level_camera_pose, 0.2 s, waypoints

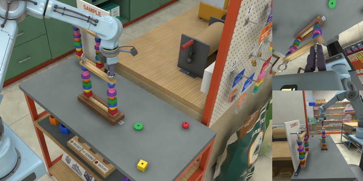R -88 699 932, 0 100 0, 40 0 -92, 5. Camera 963, 1 65 76, 100 -2 0
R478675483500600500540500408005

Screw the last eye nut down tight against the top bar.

R478675483500600500540500408019
